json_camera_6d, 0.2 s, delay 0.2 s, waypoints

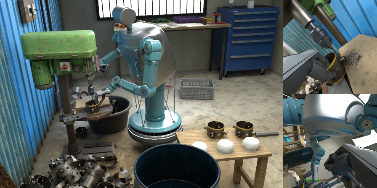R -294 -156 2206, 0 80 -60, 57 -49 -65, 0, tips 15 44 123, 21 48 125, 5 44 122. L -325 74 2053, -25 93 29, 88 9 47, 0, tips 15 -38 124, 21 -53 126, 5 -53 125. Base. Camera 897, -4 -92 -38
{"right": {"position": [-0.294, -0.156, 2.206], "rotation": [0.819, 0.348, 0.457, 0.574, -0.493, -0.654], "gripper": 0.000, "thumb": [0.015, 0.044, 0.123], "index": [0.021, 0.048, 0.125], "middle": [0.005, 0.044, 0.122]}, "left": {"position": [-0.325, 0.074, 2.053], "rotation": [-0.409, -0.368, 0.835, 0.878, 0.090, 0.469], "gripper": 0.000, "thumb": [0.015, -0.038, 0.124], "index": [0.021, -0.053, 0.126], "middle": [0.005, -0.053, 0.125]}, "base": [0.000, 0.000, 0.000]}

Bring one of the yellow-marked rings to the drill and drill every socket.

{"right": {"position": [-0.295, -0.157, 2.208], "rotation": [0.813, 0.347, 0.468, 0.582, -0.493, -0.646], "gripper": 0.000, "thumb": [0.028, 0.075, 0.105], "index": [0.017, 0.015, 0.103], "middle": [0.005, 0.036, 0.117]}, "left": {"position": [-0.325, 0.073, 2.053], "rotation": [-0.405, -0.369, 0.836, 0.877, 0.100, 0.469], "gripper": 0.000, "thumb": [0.017, -0.051, 0.120], "index": [0.021, -0.045, 0.123], "middle": [0.005, -0.051, 0.124]}, "base": [0.000, 0.001, 0.000]}
